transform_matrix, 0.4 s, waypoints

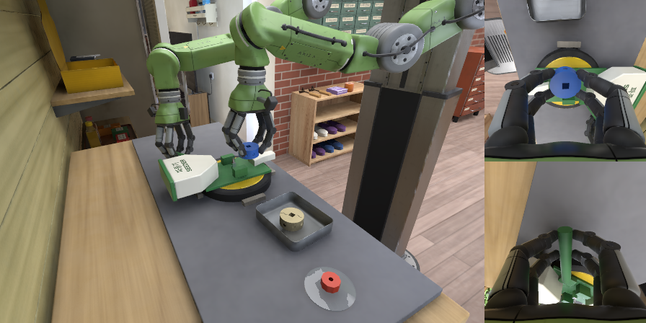R 662 -234 67, 9 18 -98, -90 -42 -16, 16, tips 18 -16 146, 18 16 146, -18 17 146, -18 -16 146. L 557 -26 137, 8 0 -100, 99 -13 8, 31, tips 18 24 146, 18 -23 146, -18 -23 146, -18 24 146. Base. Camera 893 444 411, -49 -73 -48, -82 57 -3
right matrix: 0.437 -0.895 0.088 0.662 -0.891 -0.418 0.177 -0.234 -0.122 -0.156 -0.980 0.067; gripper: 0.016; thumb: 0.018 -0.016 0.146; index: 0.018 0.016 0.146; middle: -0.018 0.017 0.146; ring: -0.018 -0.016 0.146
left matrix: 0.133 0.988 0.076 0.557 0.991 -0.133 0.001 -0.026 0.012 0.075 -0.997 0.137; gripper: 0.031; thumb: 0.018 0.024 0.146; index: 0.018 -0.023 0.146; middle: -0.018 -0.023 0.146; ring: -0.018 0.024 0.146
base: 0.000 0.000 0.000

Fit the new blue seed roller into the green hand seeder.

right matrix: 0.437 -0.895 0.089 0.662 -0.892 -0.419 0.166 -0.233 -0.111 -0.152 -0.982 0.068; gripper: 0.002; thumb: 0.018 -0.007 0.143; index: 0.018 0.002 0.140; middle: -0.018 0.005 0.142; ring: -0.017 -0.004 0.142
left matrix: 0.135 0.987 0.082 0.568 0.991 -0.135 -0.010 -0.085 0.001 0.083 -0.997 0.119; gripper: 0.017; thumb: 0.019 0.012 0.142; index: 0.018 -0.004 0.140; middle: -0.018 -0.006 0.140; ring: -0.018 0.005 0.140
